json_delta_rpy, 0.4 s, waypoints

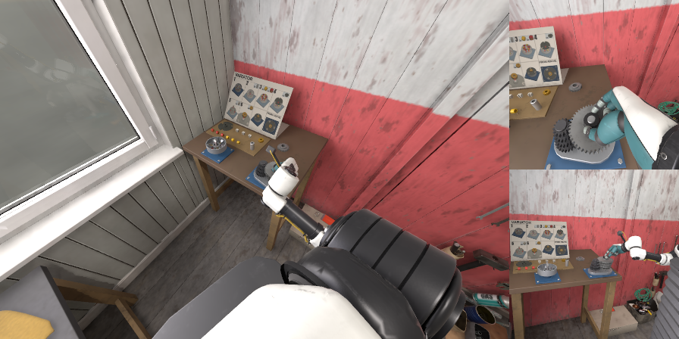R 398 -432 942, 66 -5 -75, -3 -100 4, 18, tips 15 25 124, 14 70 126, 6 45 62, -10 43 55, -22 42 51. Base. Head -36 48. Camera 60 -52 1490, 53 -40 -75, -59 -80 1

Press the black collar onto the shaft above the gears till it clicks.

{"arm": {"position": {"x": 0.8, "y": 0.0, "z": 0.4}, "rotation": {"roll": -0.1, "pitch": -0.2, "yaw": 0.1}, "grip": 0.33, "thumb": {"thumb_x": -0.1, "thumb_y": -9.8, "thumb_z": 0.0}, "index": {"index_x": 0.0, "index_y": 9.1, "index_z": 0.0}, "middle": {"middle_x": 0.0, "middle_y": -1.0, "middle_z": 6.0}, "ring": {"ring_x": 0.0, "ring_y": -1.7, "ring_z": 5.2}, "little": {"little_x": 1.0, "little_y": -2.6, "little_z": 4.1}}, "base": {"forward": 0.1, "left": 0.0, "turn_left": 0.0}}
